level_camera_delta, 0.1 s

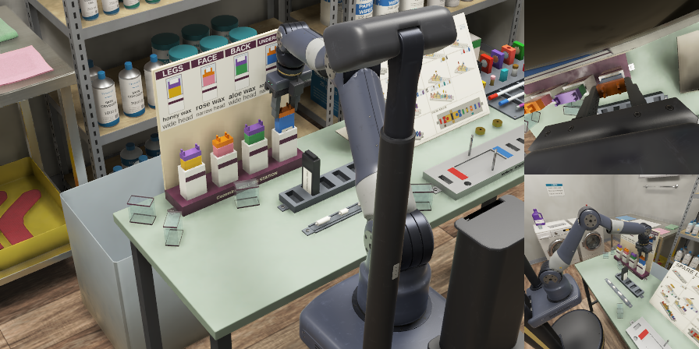R 39 1069 1751, -10 98 15, 83 0 56, 47. Base. Camera 1245, -1 59 81, 100 2 0

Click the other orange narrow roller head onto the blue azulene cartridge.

R500511500500500500492 B500500500
